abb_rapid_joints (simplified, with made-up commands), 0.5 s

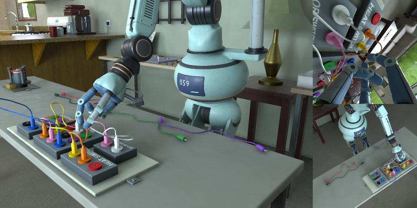R joints -14 47 103 25 -25 -15, 630 120 817, 71 1 -70, 70 1 71, 23, tips 0 28 102, 13 7 146, -13 8 147. Torso joints 271. Base. Camera 977 730 1068, -67 -68 -28, -71 70 -1
MoveAbsJ [-13.5,47.0,103.3,25.0,-25.4,-15.4], v10, fine, tool0;
g_MoveTo 23.1;
Set_thumb [0.0,28.0,102.2];
Set_index [13.2,7.3,146.2];
Set_middle [-13.4,7.8,146.6];
Set_torso [270.7];
Set_base [0.0,0.0,0.0];

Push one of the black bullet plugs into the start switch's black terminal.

MoveAbsJ [-8.3,32.9,122.9,9.1,-21.6,-17.7], v300, fine, tool0;
Set_thumb [0.0,27.8,101.5];
Set_index [13.6,7.6,146.5];
Set_middle [-13.7,7.2,146.0];
Set_base [-0.2,-0.1,0.0];
